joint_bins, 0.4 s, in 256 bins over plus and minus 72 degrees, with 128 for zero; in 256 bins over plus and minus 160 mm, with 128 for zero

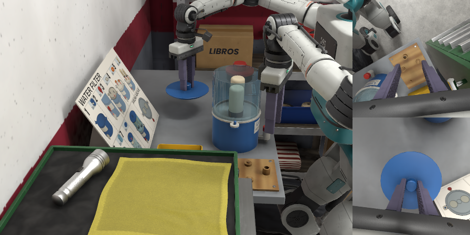R joints 108 36 -109 80 -74 84 -97, 541 -225 894, 0 1 -100, 67 74 0, 27. L joints 109 55 -83 129 113 -100 -129, 317 203 973, 0 0 -100, 43 90 0, 53. Torso joints 282. Base. Camera 539 1204 1535, 3 -88 -47, -100 -2 -3

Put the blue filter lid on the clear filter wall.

143 124 133 123 138 145 125 42 128 128 128 128 128 128 128 106 127 128 128 128
